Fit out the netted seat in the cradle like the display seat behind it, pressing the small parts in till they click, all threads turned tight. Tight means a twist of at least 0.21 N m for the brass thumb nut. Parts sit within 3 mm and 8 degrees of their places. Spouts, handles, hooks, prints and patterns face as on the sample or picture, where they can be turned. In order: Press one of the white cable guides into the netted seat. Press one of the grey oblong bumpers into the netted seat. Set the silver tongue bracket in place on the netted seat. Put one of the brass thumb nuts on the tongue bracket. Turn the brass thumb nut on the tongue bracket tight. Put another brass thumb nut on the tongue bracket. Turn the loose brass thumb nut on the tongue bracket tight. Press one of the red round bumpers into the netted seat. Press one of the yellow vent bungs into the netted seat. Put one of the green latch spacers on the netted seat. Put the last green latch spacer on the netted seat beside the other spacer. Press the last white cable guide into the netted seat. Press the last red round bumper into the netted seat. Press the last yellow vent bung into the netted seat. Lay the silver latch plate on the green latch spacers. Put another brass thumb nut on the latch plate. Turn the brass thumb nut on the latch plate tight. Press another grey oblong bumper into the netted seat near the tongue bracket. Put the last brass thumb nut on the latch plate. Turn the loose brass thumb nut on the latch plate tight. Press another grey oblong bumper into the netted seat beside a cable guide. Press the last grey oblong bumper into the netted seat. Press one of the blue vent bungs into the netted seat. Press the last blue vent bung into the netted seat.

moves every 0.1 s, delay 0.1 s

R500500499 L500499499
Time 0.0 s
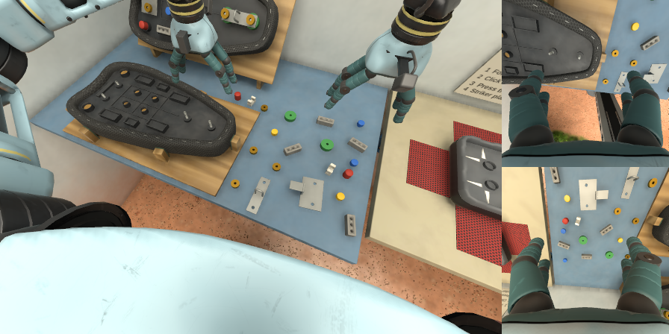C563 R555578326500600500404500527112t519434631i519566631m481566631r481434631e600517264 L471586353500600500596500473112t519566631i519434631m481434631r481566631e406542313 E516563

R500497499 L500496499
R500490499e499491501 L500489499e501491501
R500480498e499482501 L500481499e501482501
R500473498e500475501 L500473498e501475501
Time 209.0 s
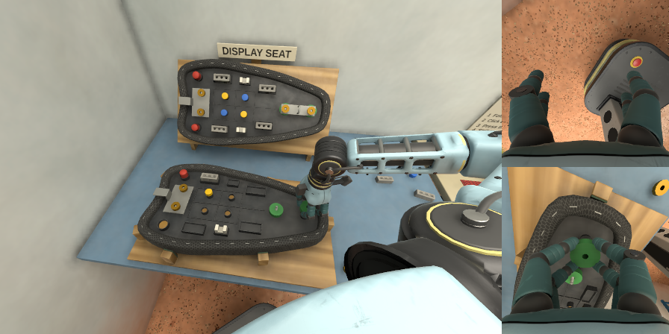C550 R541638326500600500521500402017t520484630i519517630m481517630r481483630e607556300 L427744197500600500554500584112t519566631i519434631m481434631r481566631e428615180 E471550

R500507499
R500506499
R500506499
R500506500
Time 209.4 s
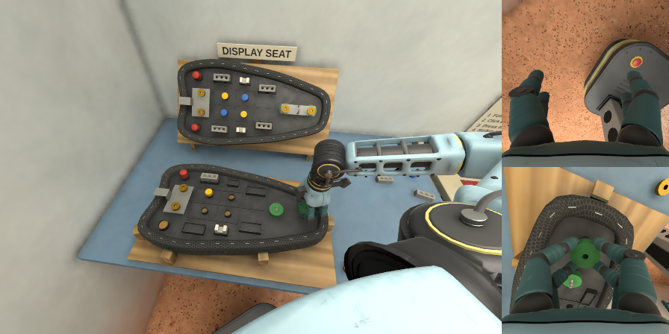C550 R541640326500600500521500402017t520484630i519517630m481517630r481483630e607556300 L427744197500600500554500584112t519566631i519434631m481434631r481566631e428615180 E471550

R499506500
R499506500
R500506499
R500507499
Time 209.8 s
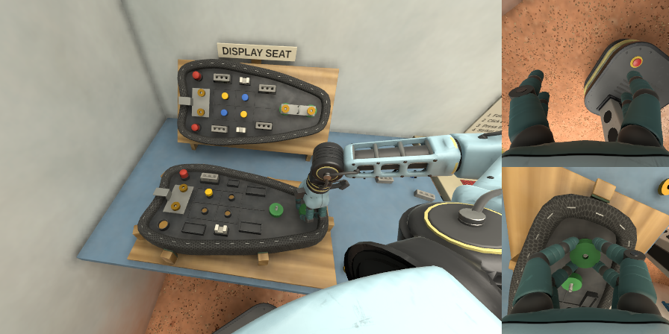C550 R541642326500600500521500402017t520484630i519517630m481517630r481483630e606557301 L427744197500600500554500584112t519566631i519434631m481434631r481566631e428615180 E471550

R500507499
R500506499
R500506500
R500505500
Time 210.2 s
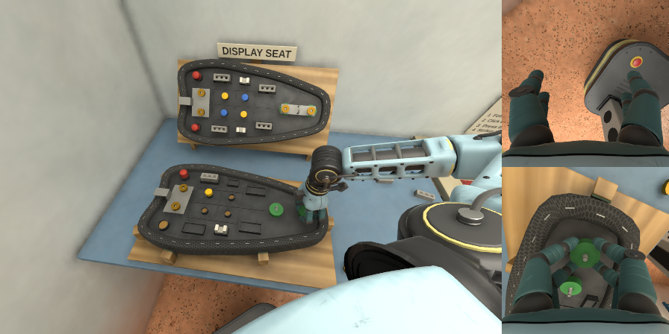C550 R541644326500600500521500402017t520484630i519517630m481517630r481483630e606557302 L427744197500600500554500584112t519566631i519434631m481434631r481566631e428615180 E471550

hold
hold
hold
Rt498516494i501473485m501473485r501529484
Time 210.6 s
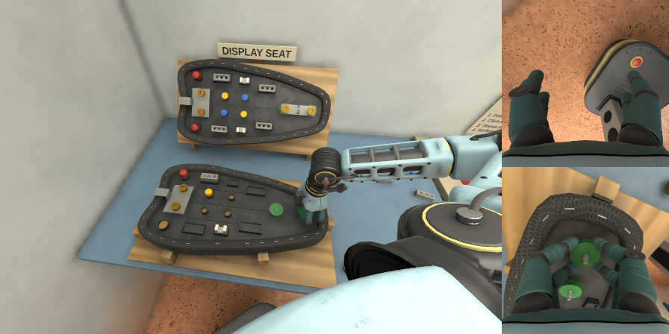C550 R541646326500600500521500402017t520484630i519517630m481517630r481483630e605558302 L427744197500600500554500584112t519566631i519434631m481434631r481566631e428615180 E471550

hold
Rt499512495i501479490m501479490r501522489
Rt500505499i500493498m500493498r500508498
Rt500499499i500501500m500501500r500499500
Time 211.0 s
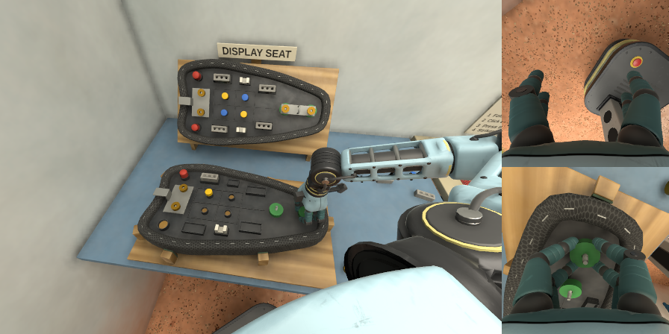C550 R541646326500600500521500402018t520483630i519517630m481516629r481483630e605558302 L427744197500600500554500584112t519566631i519434631m481434631r481566631e428615180 E471550

Rt500497500i500503500m500503500r500497500
Rt500496500i500504500m500505500r500496500
Rt499492500i500508500m500508500r500492500
Rt499491501i500509501m500509501r500492500
